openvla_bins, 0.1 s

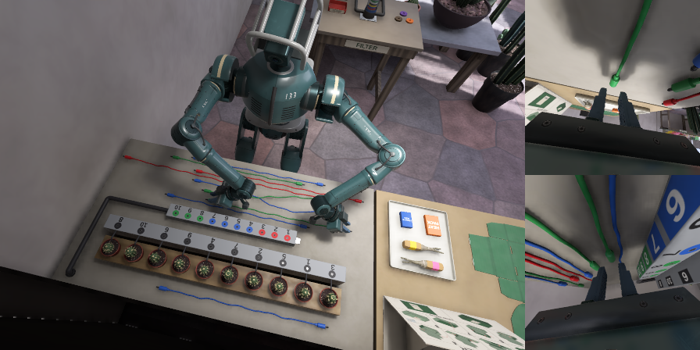R -215 96 1173, -74 20 64, -20 84 -50, 22. L 351 217 1141, 65 50 58, 20 -84 50, 22. Base. Camera 1919, 6 -49 -87

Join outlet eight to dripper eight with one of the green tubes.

128 129 132 128 128 128 51 128 130 131 128 128 128 52 128 128 128
